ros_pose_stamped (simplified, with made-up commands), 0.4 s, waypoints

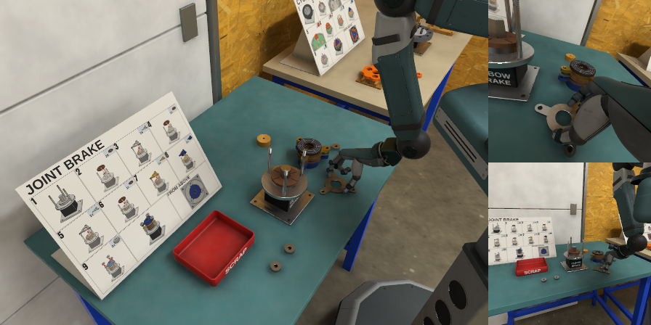R 253 309 16, -16 38 -91, 91 41 1, 34, tips 15 13 124, 16 80 125, 6 43 74. Base. Camera -464 643 790, 73 -7 -69, -10 -100 0
pose: {position: {x: 0.2532, y: 0.3093, z: 0.0163}, orientation: {x: -0.529, y: -0.822, z: -0.118, w: 0.176}}
gripper: {position: 0.0338}
thumb: {thumb_x: 0.0154, thumb_y: 0.0131, thumb_z: 0.1241}
index: {index_x: 0.0155, index_y: 0.0804, index_z: 0.1250}
middle: {middle_x: 0.0062, middle_y: 0.0434, middle_z: 0.0745}
base: {forward: 0.0000, left: 0.0000, turn_left: 0.000}

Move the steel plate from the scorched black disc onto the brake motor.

pose: {position: {x: 0.2538, y: 0.3092, z: 0.0151}, orientation: {x: -0.529, y: -0.822, z: -0.118, w: 0.176}}
gripper: {position: 0.0141}
thumb: {thumb_x: 0.0150, thumb_y: 0.0197, thumb_z: 0.1242}
index: {index_x: 0.0147, index_y: 0.0740, index_z: 0.1251}
middle: {middle_x: 0.0062, middle_y: 0.0434, middle_z: 0.0740}
